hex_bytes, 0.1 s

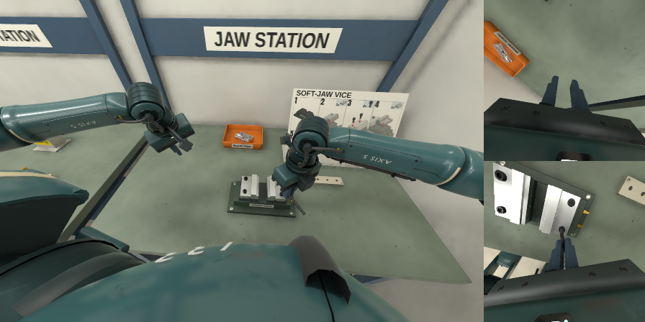R 134 402 259, 0 100 2, 89 0 45, 5. L -189 347 390, 2 93 38, -83 22 -51, 24. Base. Head 20 46. Camera 520, 0 72 69, 100 0 0

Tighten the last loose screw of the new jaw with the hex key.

8077FD7E8800800800FFF800800800800800800C7D800800800800800
